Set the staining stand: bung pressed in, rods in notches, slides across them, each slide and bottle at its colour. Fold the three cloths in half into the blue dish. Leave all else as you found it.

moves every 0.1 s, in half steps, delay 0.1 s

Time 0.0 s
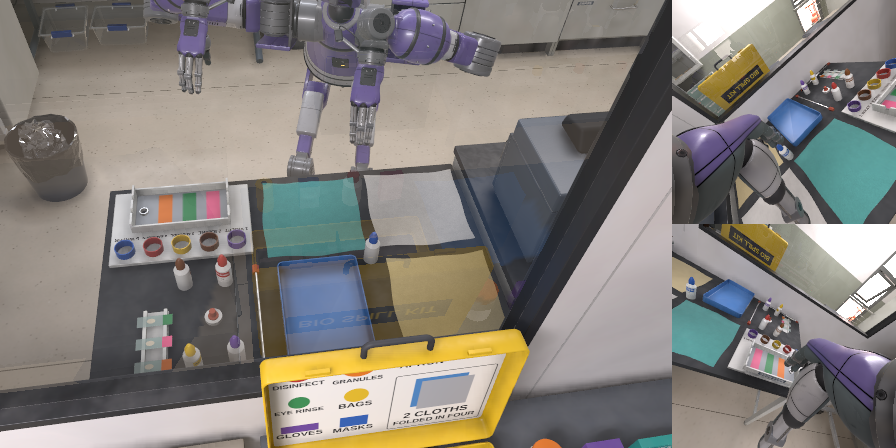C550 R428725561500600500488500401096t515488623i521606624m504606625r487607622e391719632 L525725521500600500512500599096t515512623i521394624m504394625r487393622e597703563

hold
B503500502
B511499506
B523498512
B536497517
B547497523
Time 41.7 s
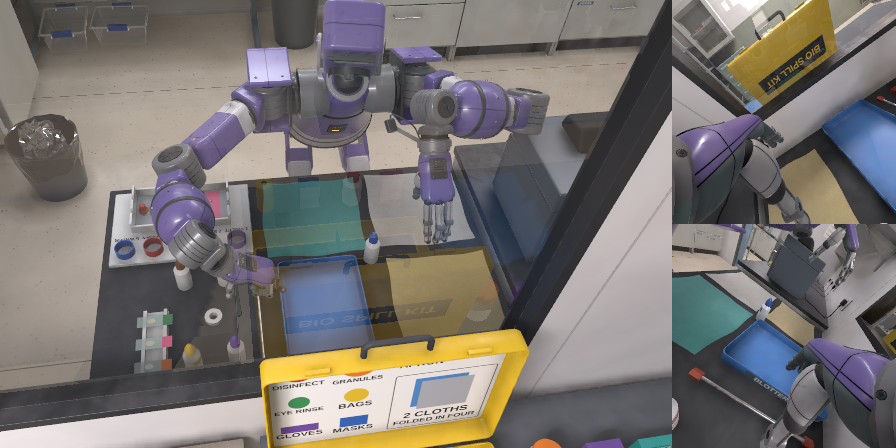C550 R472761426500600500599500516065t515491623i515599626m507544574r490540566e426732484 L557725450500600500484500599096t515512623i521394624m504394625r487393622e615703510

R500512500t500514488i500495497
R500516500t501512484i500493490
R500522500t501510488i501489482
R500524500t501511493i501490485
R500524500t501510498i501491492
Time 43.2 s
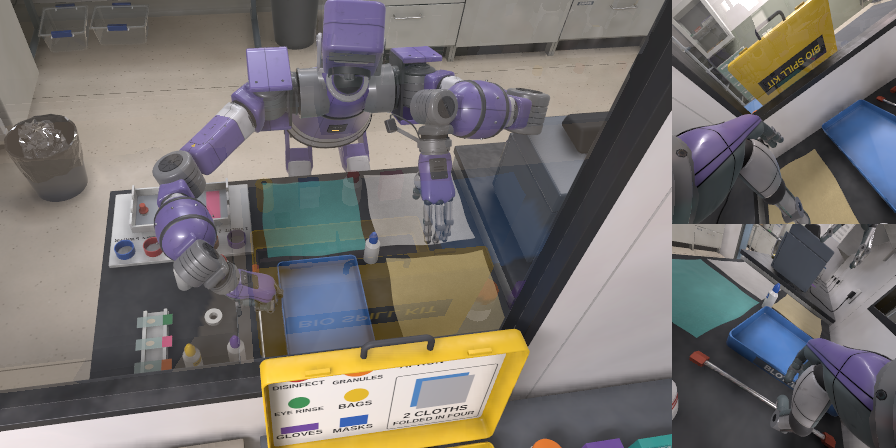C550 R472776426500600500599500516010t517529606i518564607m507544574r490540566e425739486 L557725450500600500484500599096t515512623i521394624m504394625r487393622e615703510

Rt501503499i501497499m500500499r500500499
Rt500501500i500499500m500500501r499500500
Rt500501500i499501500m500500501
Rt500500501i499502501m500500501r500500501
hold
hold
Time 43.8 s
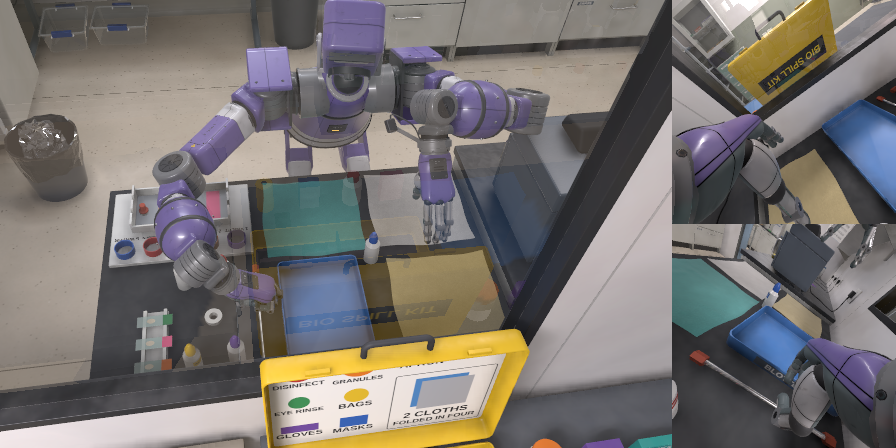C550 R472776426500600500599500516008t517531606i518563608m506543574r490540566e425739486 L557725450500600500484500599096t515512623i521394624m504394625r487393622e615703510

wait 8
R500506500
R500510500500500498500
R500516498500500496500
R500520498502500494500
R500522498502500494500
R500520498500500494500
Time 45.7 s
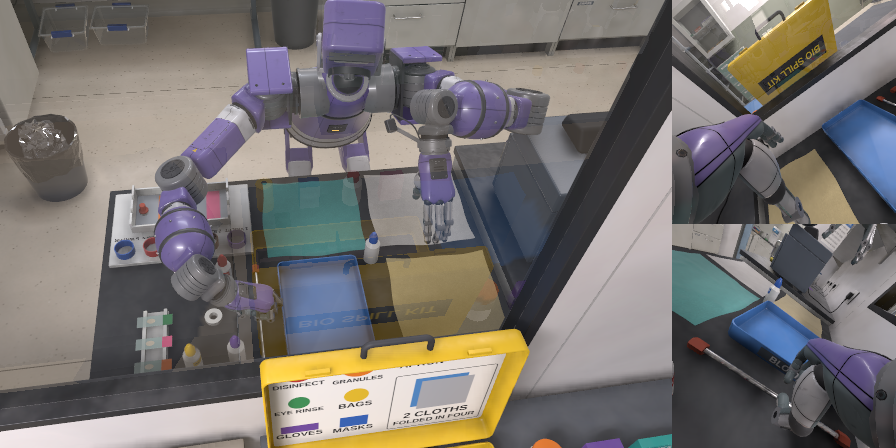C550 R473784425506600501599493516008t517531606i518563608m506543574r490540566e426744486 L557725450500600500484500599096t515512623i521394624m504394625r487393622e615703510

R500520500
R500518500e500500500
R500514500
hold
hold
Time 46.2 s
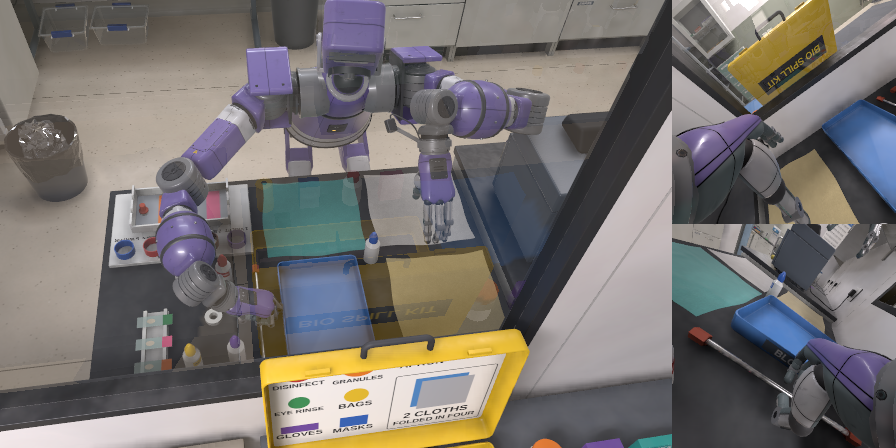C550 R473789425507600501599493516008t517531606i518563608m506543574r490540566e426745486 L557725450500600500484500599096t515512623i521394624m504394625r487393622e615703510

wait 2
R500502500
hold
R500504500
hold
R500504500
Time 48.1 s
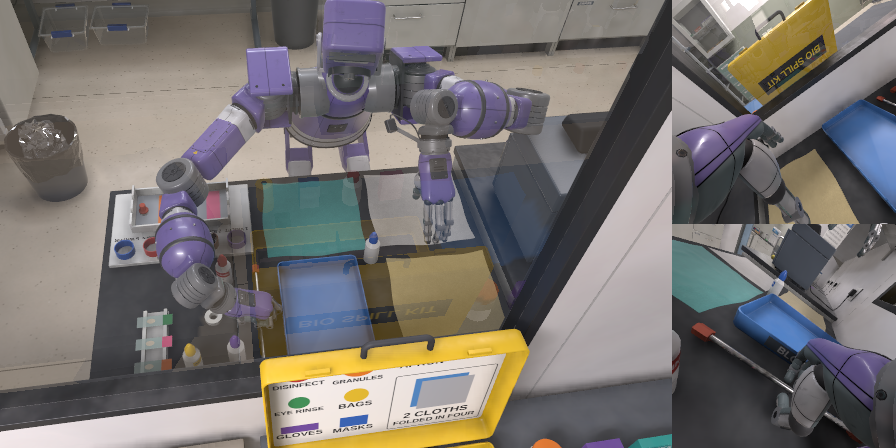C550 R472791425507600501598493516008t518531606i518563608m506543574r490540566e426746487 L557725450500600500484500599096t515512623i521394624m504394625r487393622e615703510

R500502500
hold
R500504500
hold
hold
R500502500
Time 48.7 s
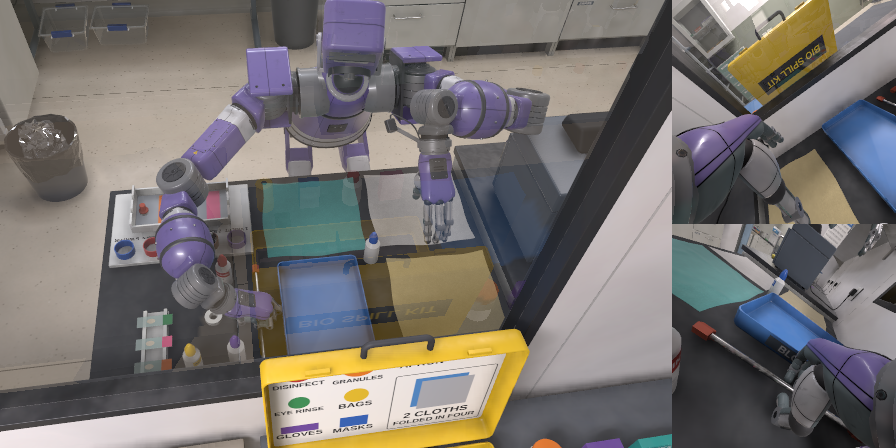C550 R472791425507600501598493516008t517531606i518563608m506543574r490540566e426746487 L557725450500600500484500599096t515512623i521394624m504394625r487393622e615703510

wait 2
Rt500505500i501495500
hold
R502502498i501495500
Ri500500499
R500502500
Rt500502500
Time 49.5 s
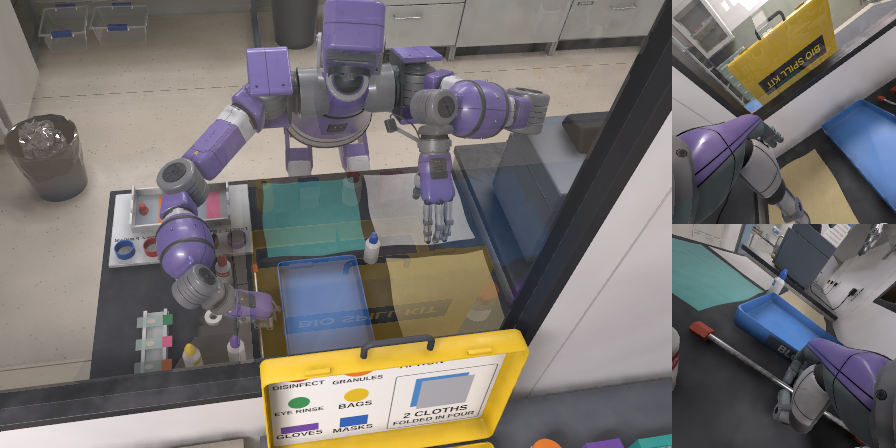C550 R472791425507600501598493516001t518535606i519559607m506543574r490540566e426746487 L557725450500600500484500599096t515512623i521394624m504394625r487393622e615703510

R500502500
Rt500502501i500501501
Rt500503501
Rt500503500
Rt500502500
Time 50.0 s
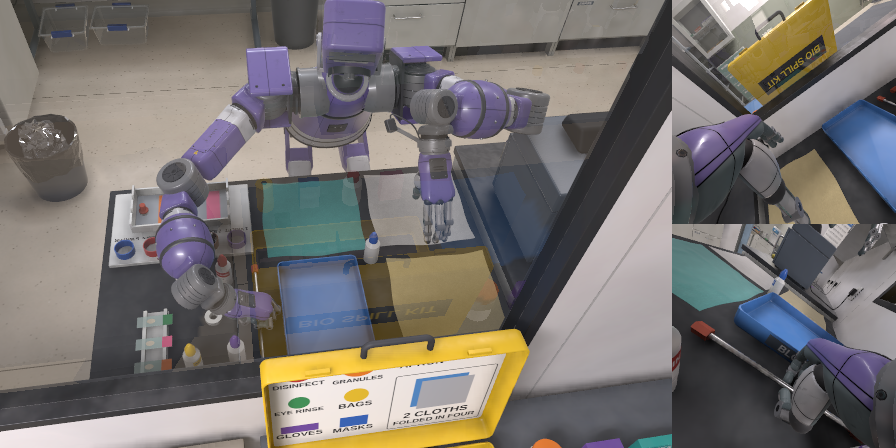C550 R472791425507600501598493516000t517538606i519561608m506543574r490540566e426746487 L557725450500600500484500599096t515512623i521394624m504394625r487393622e615703510

Rt500503500
hold
Rt500498500i500499500
Rt500499499i500497499m500500499r500500499
Rt500501498i500495498m500500497r500500497
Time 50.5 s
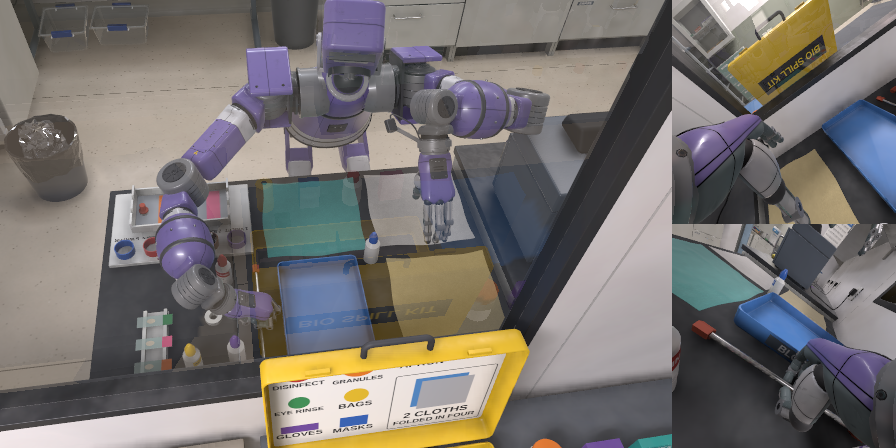C550 R472791425507600501598493516000t517539606i519560608m506543574r490540566e426746487 L557725450500600500484500599096t515512623i521394624m504394625r487393622e615703510

Ri500497498
Rm500500497r500500497
R500502500m500500497r500500497
R500502500m500500497
R500502500m500500497r500500497
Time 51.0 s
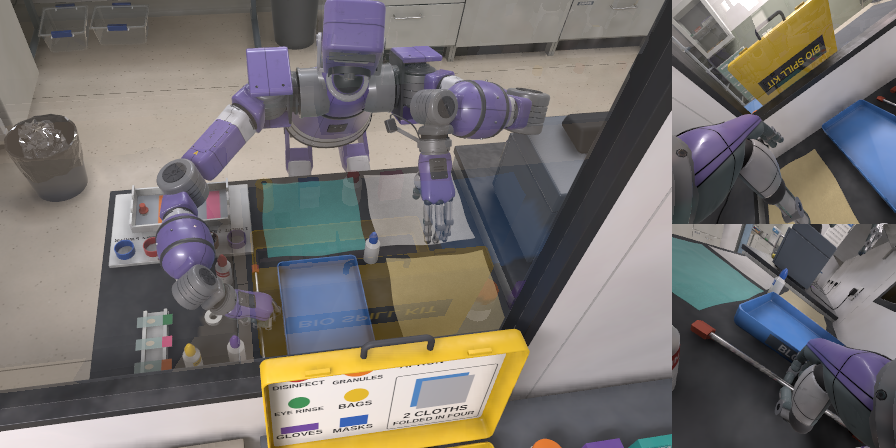C550 R472792425507600501598493516000t517539605i518559607m506544569r490540561e426746487 L557725450500600500484500599096t515512623i521394624m504394625r487393622e615703510

Rm500500497
R500504500
Rm500501498r500501499
R500502500
hold
Rm500500499r500501499
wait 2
R500496500
R500490500
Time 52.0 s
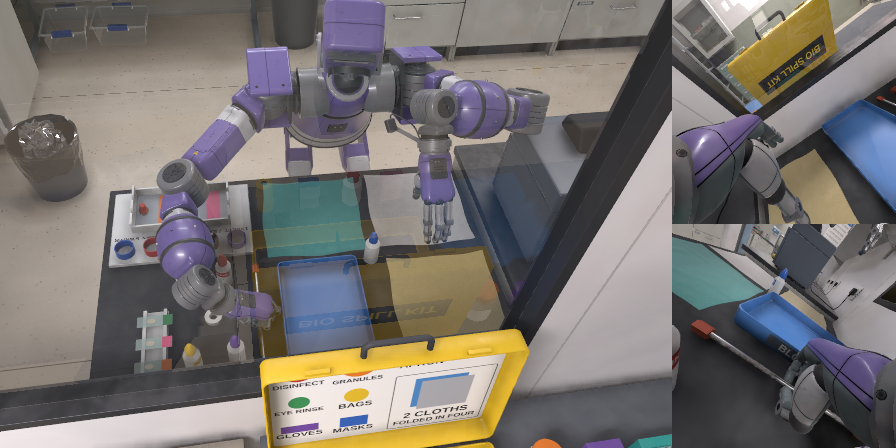C550 R472792425507600501598493516000t517539605i518559607m506544564r490542558e426746487 L557725450500600500484500599096t515512623i521394624m504394625r487393622e615703510

R500486500
R500484500
R500484500
R500484500
R500490500
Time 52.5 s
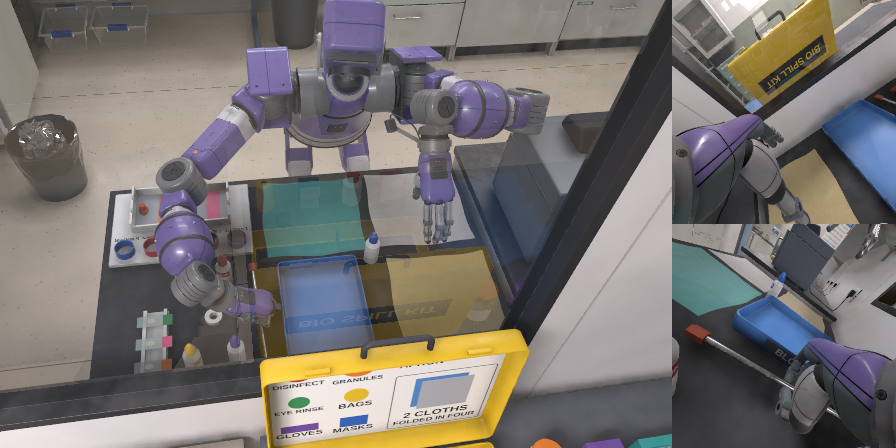C550 R472788425507600501598493516000t517539605i518559607m506544564r490542558e426745487 L557725450500600500484500599096t515512623i521394624m504394625r487393622e615703510

hold
hold
hold
hold
hold
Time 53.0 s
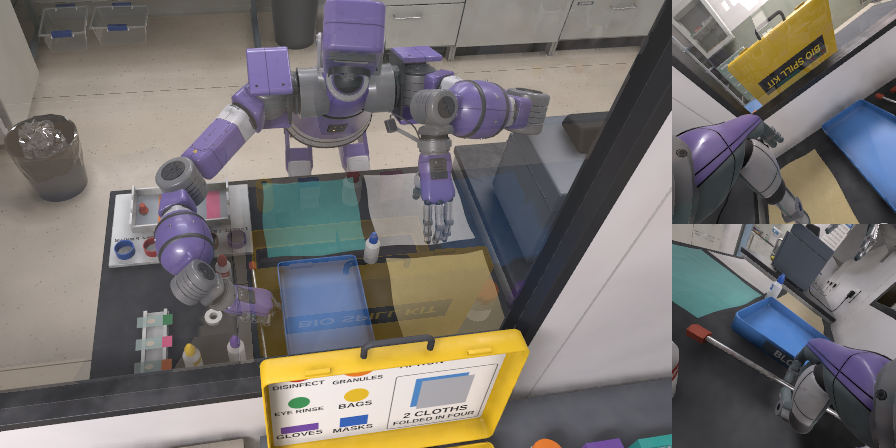C550 R472788425507600501598493516000t517539605i518559607m506544564r490542558e426745487 L557725450500600500484500599096t515512623i521394624m504394625r487393622e615703510

hold
hold
hold
hold
hold
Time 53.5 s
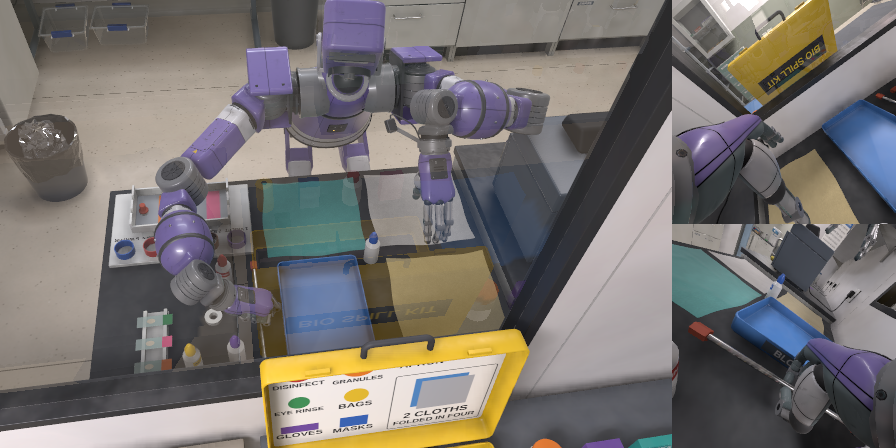C550 R472788425507600501598493516000t517539605i518559607m506544564r490542558e426745487 L557725450500600500484500599096t515512623i521394624m504394625r487393622e615703510

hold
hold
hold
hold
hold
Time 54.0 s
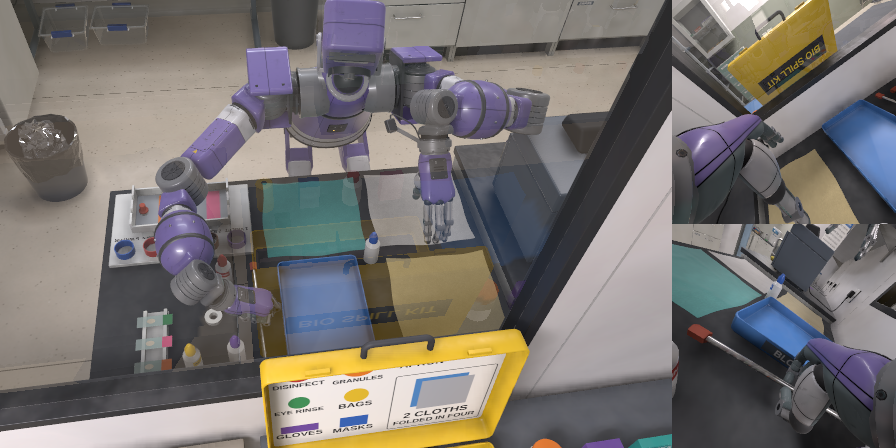C550 R472788425507600501598493516000t517539605i518559607m506544564r490542557e426745487 L557725450500600500484500599096t515512623i521394624m504394625r487393622e615703510

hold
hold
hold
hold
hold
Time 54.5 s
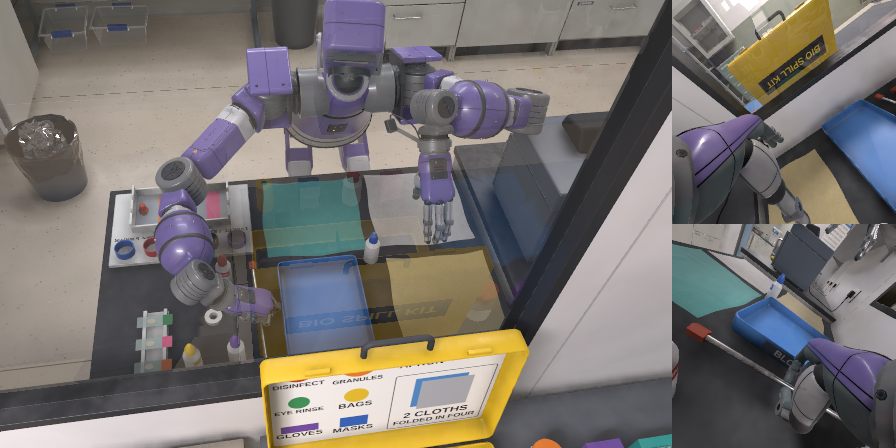C550 R472788425507600501598493516000t517539605i518559607m506544564r490542557e426745487 L557725450500600500484500599096t515512623i521394624m504394625r487393622e615703510

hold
R500494500
R500490500
R500484500
R500480500
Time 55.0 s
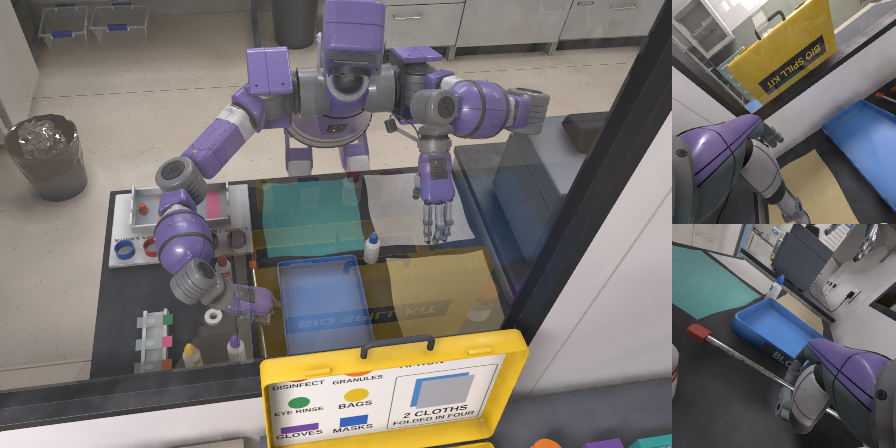C550 R472787425507600501598493516000t517539605i518559607m506544564r490542558e426745486 L557725450500600500484500599096t515512623i521394624m504394625r487393622e615703510

R500474500
R500468500500502502500
R500464500
R500460500
R500454500502502500500
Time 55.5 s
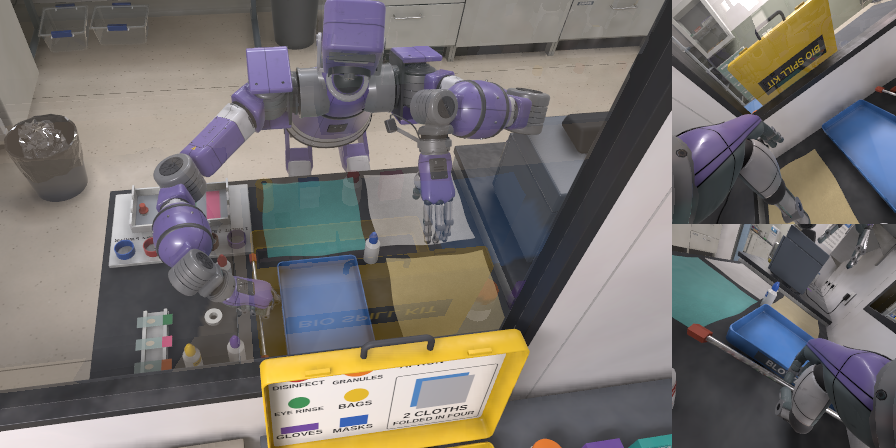C550 R472779425506600501599494515000t517539605i518559607m506544564r490542558e425742486 L557725450500600500484500599096t515512623i521394624m504394625r487393622e615703510

R500450500
R500450502
R498452504500502502500
R496456506e492474504
R492462508500502502500
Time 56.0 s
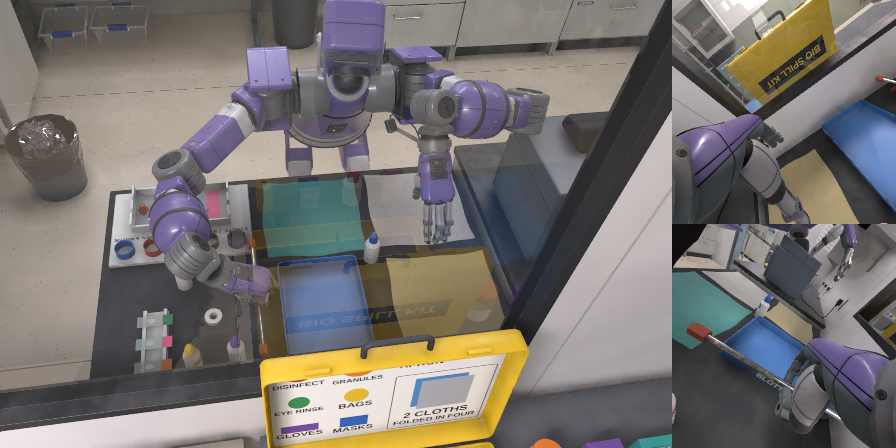C550 R472766425505600501599494513000t517539605i518559607m506544564r490542557e425737485 L557725450500600500484500599096t515512623i521394624m504394625r487393622e615703510

R488466512500506502500
R486472516500510502500
R482478520502516502500
R478482526502518502500
R474488530502520504500
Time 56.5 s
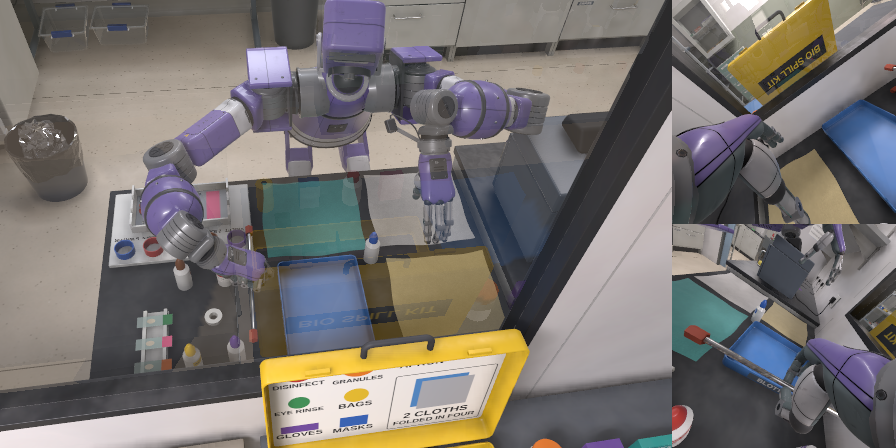C550 R468759429503600501600496504000t517539605i518559607m506544564r490542557e420733489 L557725450500600500484500599096t515512623i521394624m504394625r487393622e615703510

R474494530502520504500
R472496532502520504500
R470498534502520502500
R468498536502520502500
R470498536502520504500
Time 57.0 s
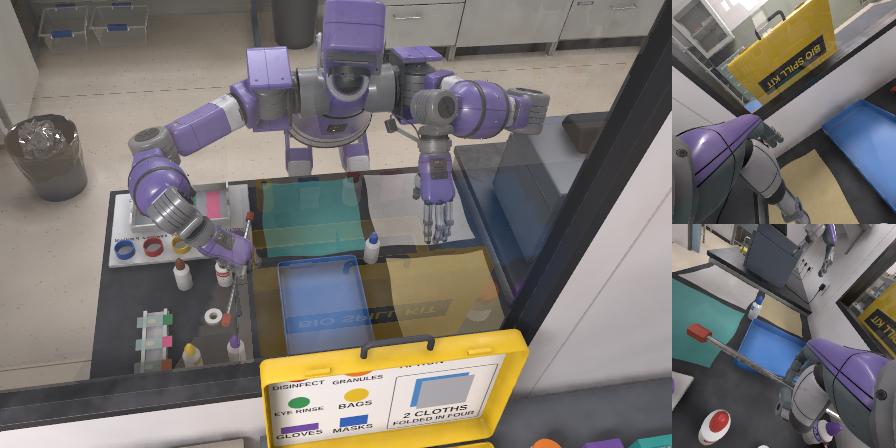C550 R460758438500600502599500486000t517539605i518559607m506544564r490542557e410733499 L557725450500600500484500599096t515512623i521394624m504394625r487393622e615703510

R470498534502520504500
R470498534502520504500
R468498534502520504500
R468498536500520504500
R468498536500522504500
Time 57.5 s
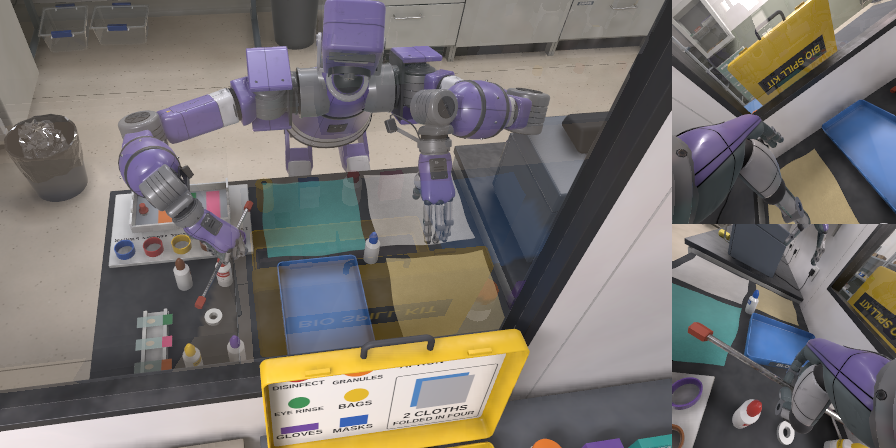C550 R452758447497600503595504469000t517539605i518559607m506544564r490542557e401732511 L557725450500600500484500599096t515512623i521394624m504394625r487393622e615703510

R470498534502520504500
R470498534502520502500
R470498534502520502500
R470498534502520504500
R470498534502520504500
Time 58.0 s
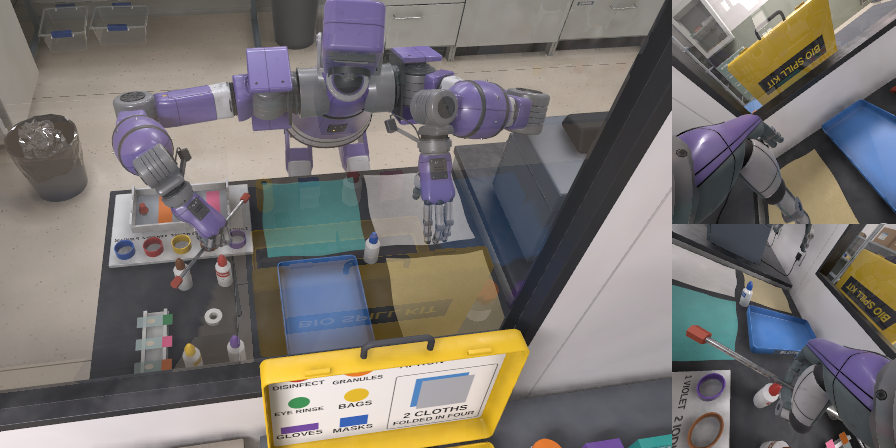C550 R444757456495600505587507451000t517539605i518559607m506544564r490542557e395728525 L557725450500600500484500599096t515512623i521394624m504394625r487393622e615703510

R470500536502520504500
R472500538502520504500
R474500538502520504500
R476500538504520504500
R476502538504520502500e496492550
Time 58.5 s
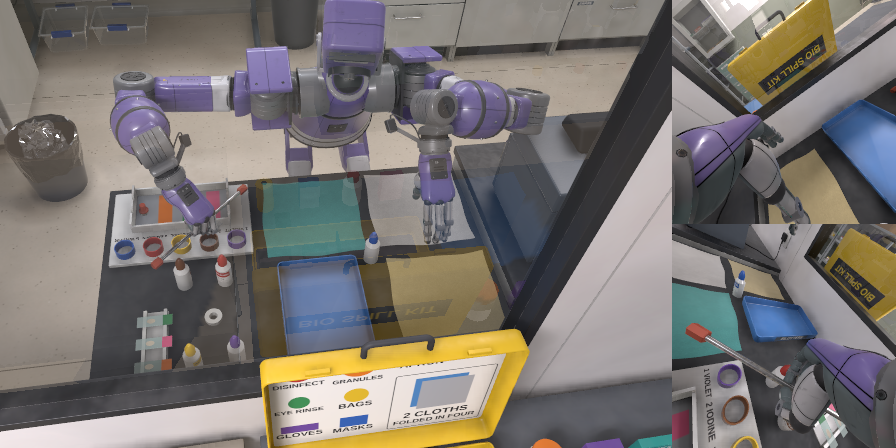C550 R437757465492599507576511436000t517539605i518559607m506544564r490542557e392724539 L557725450500600500484500599096t515512623i521394624m504394625r487393622e615703510

R476504538504520502500e498496548
R476504540506520502500
R480502542506520504500
R482504542506520504500
R480504542506520502500
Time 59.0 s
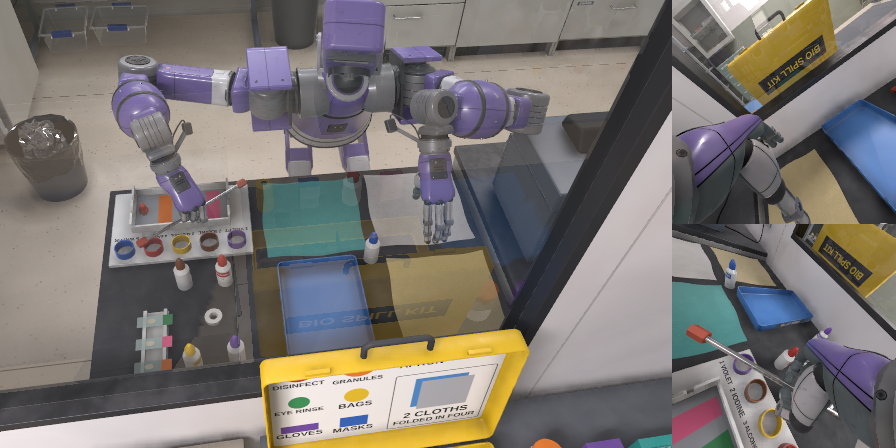C550 R431758476491599513563516424000t517539605i518559607m506544564r490542557e392722552 L557725450500600500484500599096t515512623i521394624m504394625r487393622e615703510

R480504540506520502500
R480502542504520502500
R480504542504520502500
R480504542506520502500
R480504540506520504500
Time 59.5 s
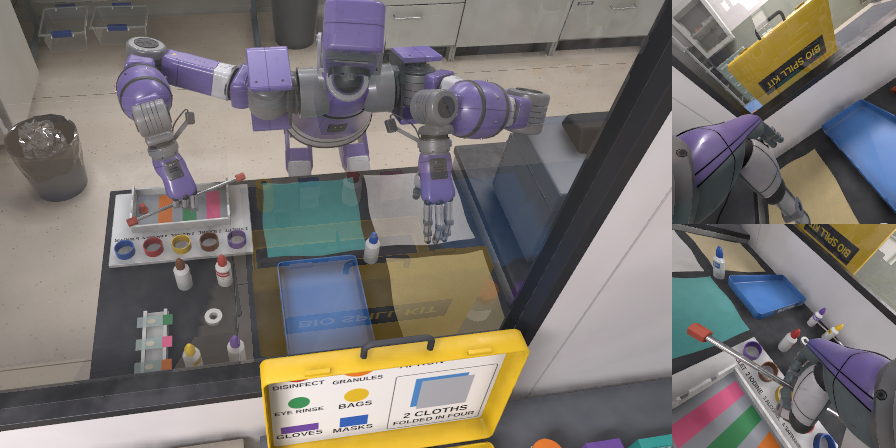C550 R426759487492598519548520415000t517539605i518559607m506544564r490542557e394719566 L557725450500600500484500599096t515512623i521394624m504394625r487393622e615703510

R480504540506520504500
R480504542504520504500e516498548
R480504542504518502500
R480502540506520502500
R480504542506520502500
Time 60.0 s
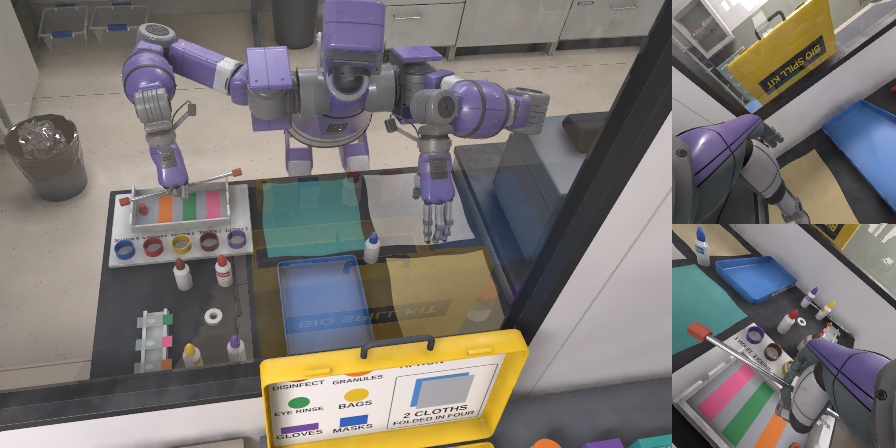C550 R420761498493597524532525409000t517539605i518559607m506544564r490542557e398717578 L557725450500600500484500599096t515512623i521394624m504394625r487393622e615703510

R482506540506520504500
R482510536504518502500
R486520530504516502500
R488526524504512502500
R494532518504508502500
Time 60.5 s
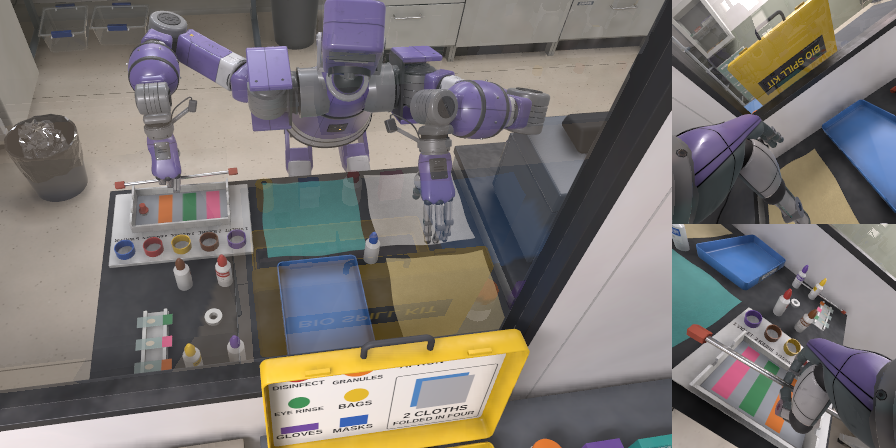C550 R416764507496596529516529406000t517539605i518559607m506544564r490542557e403715588 L557725450500600500484500599096t515512623i521394624m504394625r487393622e615703510

R496534512e506508512
R498534506500502500500
R498530504500502500500
R500526504
R500522504500502500500
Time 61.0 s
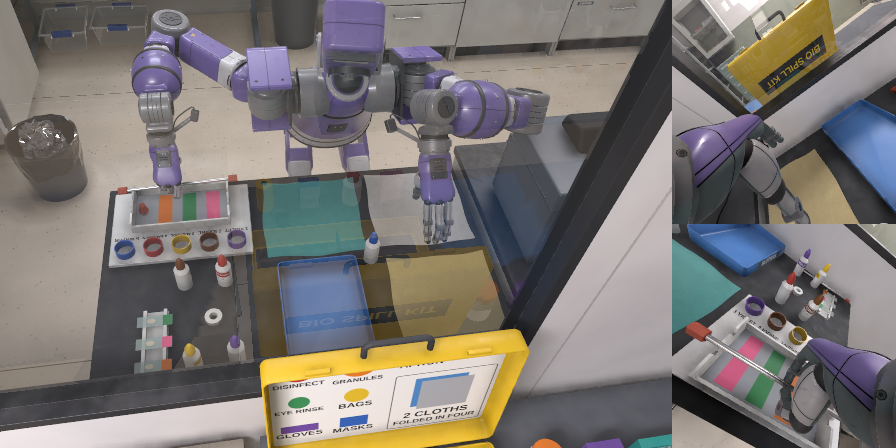C550 R415772510496595531513531406000t517539605i518559607m506544564r490542557e405716591 L557725450500600500484500599096t515512623i521394624m504394625r487393622e615703510

R500516502
R500510500
hold
hold
R500500500
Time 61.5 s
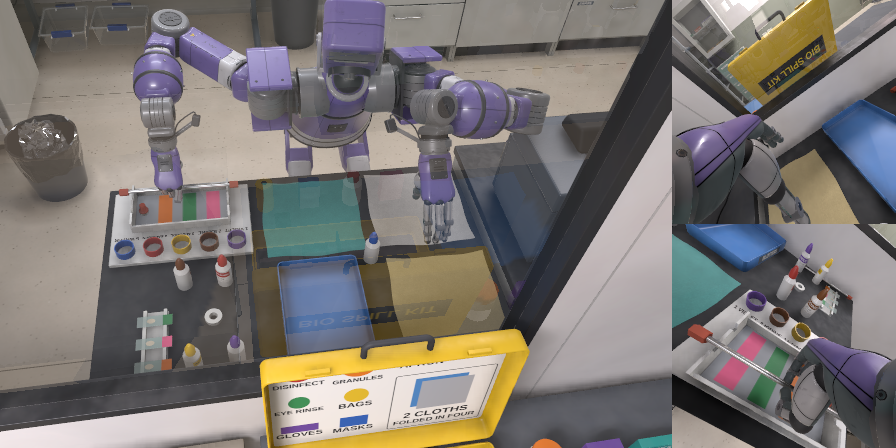C550 R415776510497595531512531406000t517539605i518559607m506544564r490542557e405716591 L557725450500600500484500599096t515512623i521394624m504394625r487393622e615703510

hold
hold
hold
hold
R498502500
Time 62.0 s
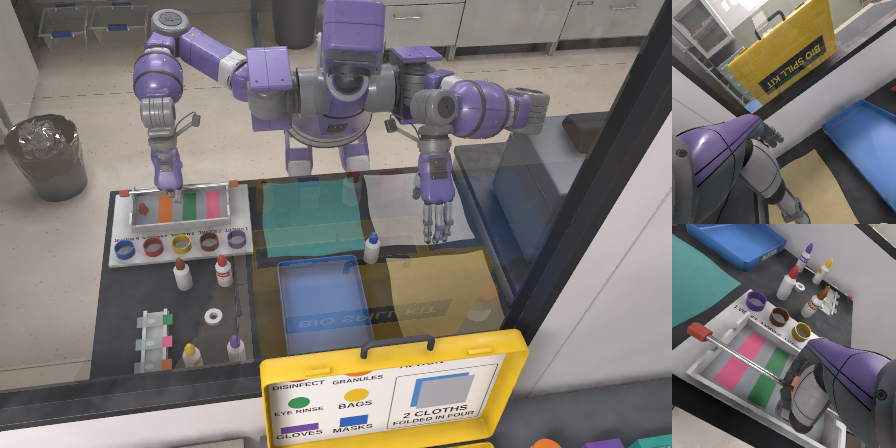C550 R415776510497595531512531406000t517539605i518559607m506544564r490542557e405716591 L557725450500600500484500599096t515512623i521394624m504394625r487393622e615703510

R498504502500502500500
R498506502500502498500
R498508500
R498510500500502498500
R498510500
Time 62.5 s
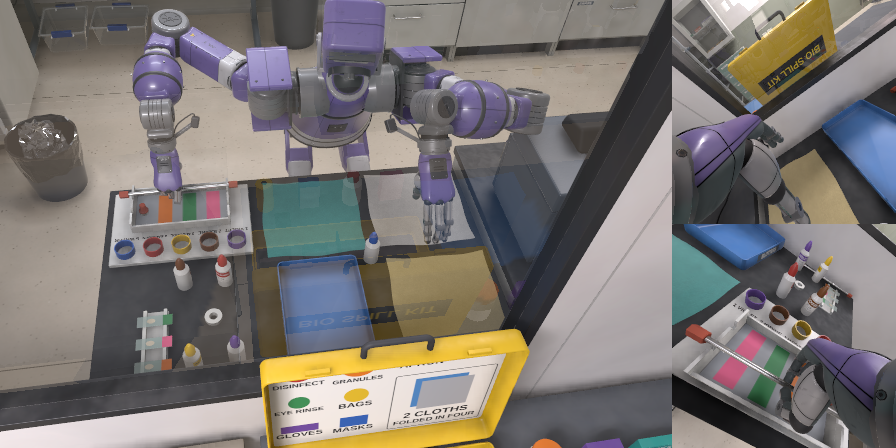C550 R415777510498595531511531405000t517539605i518559607m506544564r490542557e405716591 L557725450500600500484500599096t515512623i521394624m504394625r487393622e615703510

R498508500502502498500
R500508500
R500508500
R500508500
R500508500
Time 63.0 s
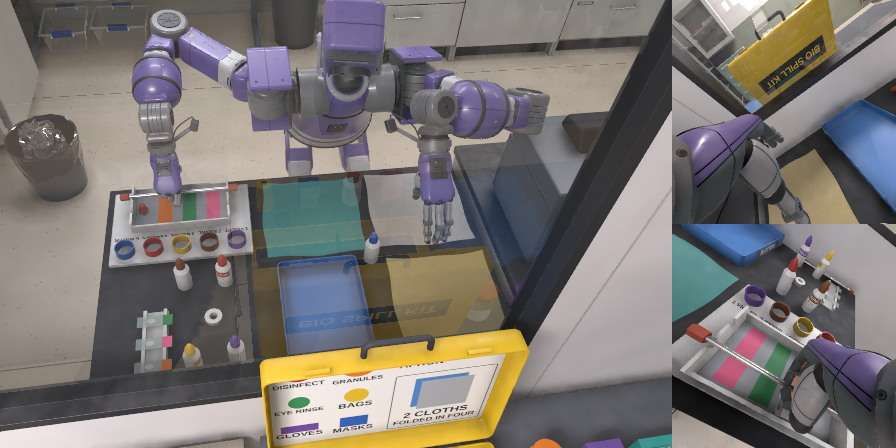C550 R415780510499595532511532406000t517539605i518559607m506544564r490542557e405716591 L557725450500600500484500599096t515512623i521394624m504394625r487393622e615703510

R500508500
R500510500e498512502
R500508500e498512502
R500506500e500504500
Rt501502500
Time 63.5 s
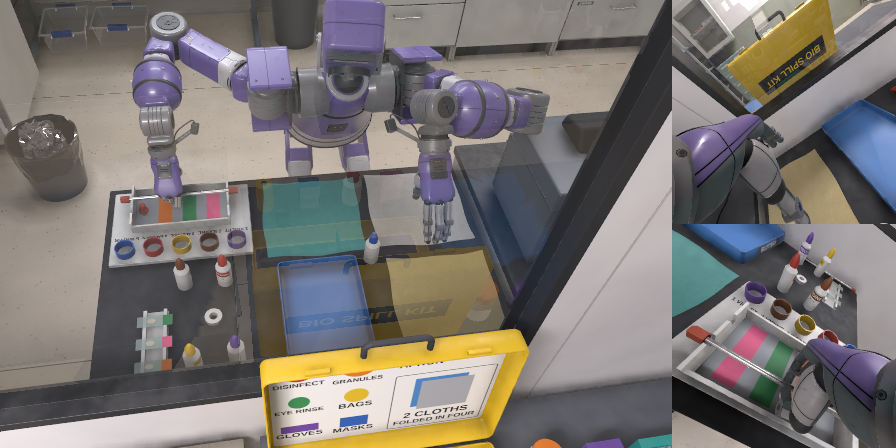C550 R414782510499595531511531406000t517539605i518559607m506544564r490542557e404718591 L557725450500600500484500599096t515512623i521394624m504394625r487393622e615703510

hold
Rt501502499
hold
hold
hold
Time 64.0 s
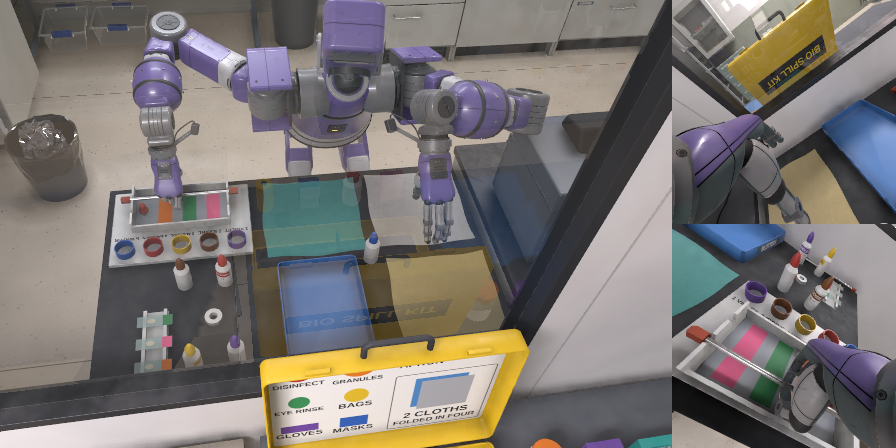C550 R415782510499595532511531406000t518540605i518559607m506544564r490542557e404718591 L557725450500600500484500599096t515512623i521394624m504394625r487393622e615703510

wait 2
R500500500t500501500i500499500
R500502500t499500500i500499500
Rt500499500i500501500
Rt500498500i500502500
Rt501497500i500503500
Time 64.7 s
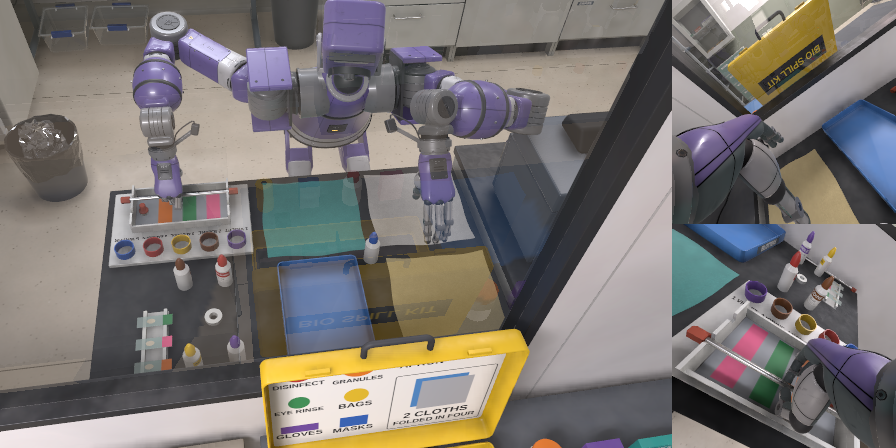C550 R415782510499595531511531406000t517539606i518559607m506544564r490542557e404718591 L557725450500600500484500599096t515512623i521394624m504394625r487393622e615703510

Rt500497500i499503500
Rt500492501i499505500m500499504r500499503
Rt500492501m500500506r500499505
Rt500494501m500499507r500499506
Rt500497500m500500505r500499505
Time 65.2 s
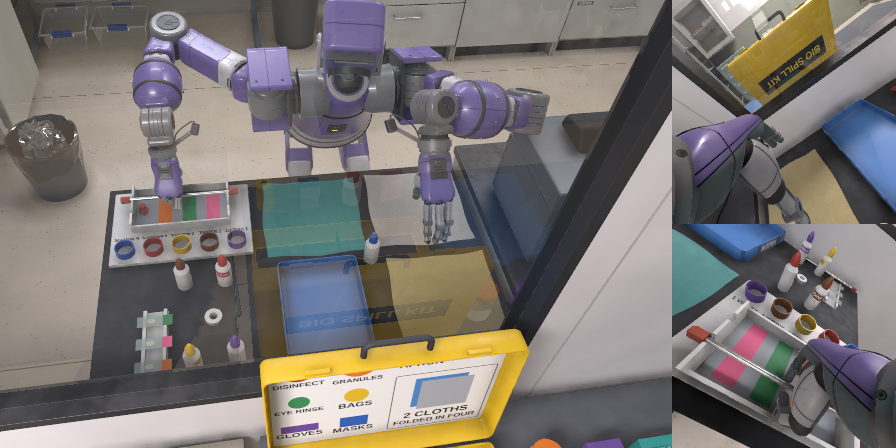C550 R415782510499595532511531406009t518531606i517565607m506544568r490541560e404718591 L557725450500600500484500599096t515512623i521394624m504394625r487393622e615703510

Rm500500503
Rm500500502r500500502
hold
hold
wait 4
R500488500t500501500
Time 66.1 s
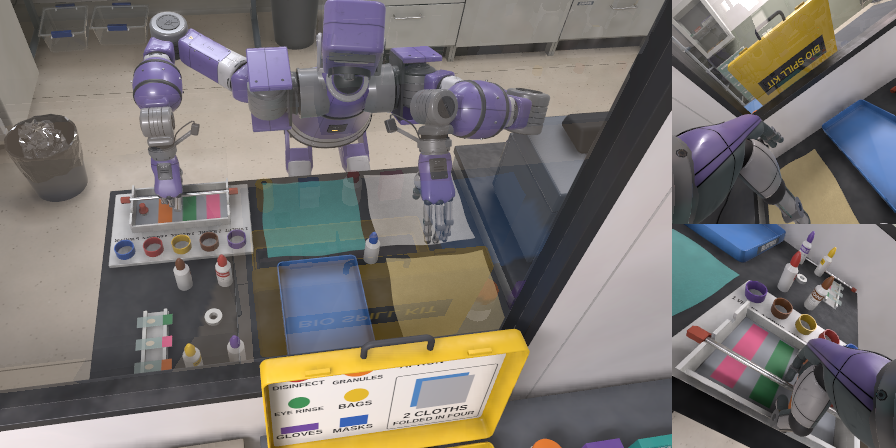C550 R415782510499595532511531406012t518528606i517566607m506543574r490540566e404718591 L557725450500600500484500599096t515512623i521394624m504394625r487393622e615703510

R500474498t500503499i501497499m500500499r500500499
R500460496t500502500i500498500m500500501r500499500
R502452492498500500500i500499500m500501500
R506446474496502500500t500503499i500498499m500500498r500500498
R508448454492504498500t500499500i500499500m500501500r500501500e480502468
